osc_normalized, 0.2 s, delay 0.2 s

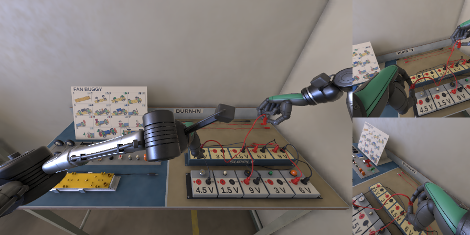R 508 -334 244, -15 30 -94, 93 37 -3, 1, tips 18 34 107, 19 56 109, 6 45 63, -10 44 56, -22 42 51. L 382 -70 238, 4 -45 -89, -100 -8 0, 2, tips 17 -33 108, 18 -55 110, 6 -45 62, -10 -43 56, -22 -42 50. Base. Head 0 31. Camera 132 0 540, 80 0 -59, 0 -100 0

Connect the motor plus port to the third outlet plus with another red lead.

[0.059, 0.106, -0.223, 0.146, 0.056, 0.016, 1.00, -0.007, -0.040, 0.028, -0.007, 0.038, 0.034, 0.000, 0.000, 0.000, 0.001, -0.001, -0.006, -0.002, 0.007, -0.006, 0.051, -0.029, -0.245, -0.172, -0.013, -0.012, 1.00, 0.004, -0.014, -0.010, 0.004, 0.013, -0.013, 0.000, 0.000, 0.000, 0.000, 0.000, 0.000, 0.000, 0.000, 0.000, 0.000, 0.000, 0.000, 0.000, 0.000]
